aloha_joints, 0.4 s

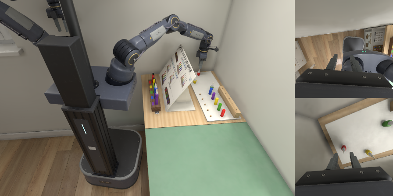R joints 35 66 -45 41 31 66 31, 454 -663 97, 0 1 -100, -100 3 0, 38. L joints -17 -21 1 121 -18 87 20, 236 234 422, 0 0 -100, 0 -100 0, 40. Torso joints 589. Base. Camera -749 -442 806, 73 12 -67, 15 -99 -2
[-0.291, -0.373, 0.022, 2.115, -0.321, 1.515, 0.348, 0.37, 0.614, 1.153, -0.793, 0.708, 0.547, 1.159, 0.546, 0.34, 0.589, 0.000, 0.000, 0.000]

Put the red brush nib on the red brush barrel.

[-0.291, -0.373, 0.022, 2.114, -0.321, 1.515, 0.348, 0.37, 0.633, 1.185, -0.784, 0.684, 0.551, 1.145, 0.549, 0.34, 0.589, 0.000, 0.000, 0.000]
